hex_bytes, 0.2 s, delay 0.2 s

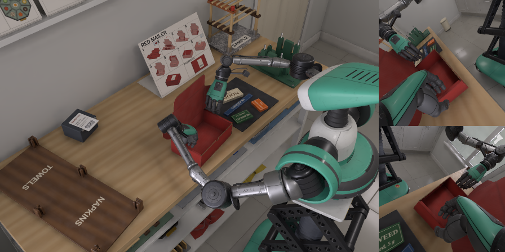R 138 1212 1303, 2 100 7, -40 7 -91, 26, tips 15 26 124, 21 67 125, 4 68 125, -13 68 122, -28 70 110. L -4 1229 1081, -4 100 -3, -68 -5 -73, 25, tips 15 -28 124, 21 -68 125, 4 -67 125, -12 -67 122, -27 -72 109. Base. Camera 1330, 0 71 70, 100 0 0

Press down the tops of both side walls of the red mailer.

800800800800800800BB38008008008008008008008008008008008008008008007FB8078037FB80F7F8BA67FD81380C800800800800800800800800800800800800800800800
